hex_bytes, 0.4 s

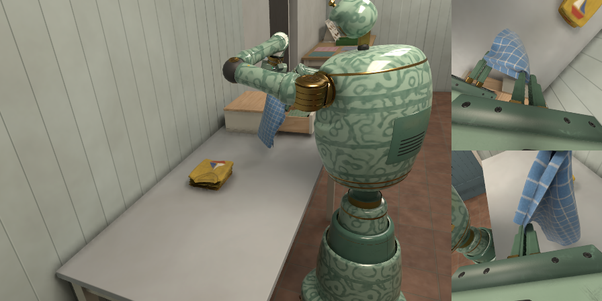R 231 533 1511, -47 60 -64, -81 0 59, 2. L 157 432 1507, -22 97 13, -97 -23 9, 8. Base. Camera 1558, -4 43 90, 100 9 0

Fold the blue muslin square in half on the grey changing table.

85F7E4761775782874F3C8A78718638258EF5F1F4A800800800
